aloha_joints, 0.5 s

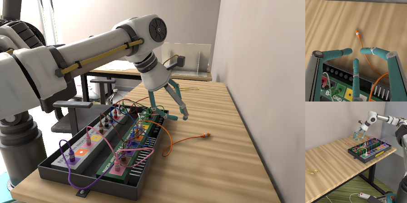R joints 136 107 -107 122 -102 71 -15, 519 -458 96, 58 -1 -82, -69 -54 -48, 23, tips 0 -18 200, 16 9 200, -16 9 199. Torso joints 154. Base. Camera 187 -887 346, 44 82 -36, 89 -46 2
[2.372, 1.860, -1.864, 2.130, -1.773, 1.247, -0.270, 0.13, 0.000, -0.018, 0.200, 0.016, 0.009, 0.200, -0.016, 0.009, 0.199, 0.154, 0.000, 0.000, 0.000]

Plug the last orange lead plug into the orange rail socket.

[2.398, 1.906, -2.041, 2.128, -1.937, 0.967, 0.319, 0.13, 0.000, -0.018, 0.200, 0.016, 0.009, 0.200, -0.015, 0.009, 0.200, 0.154, 0.000, 0.000, 0.000]
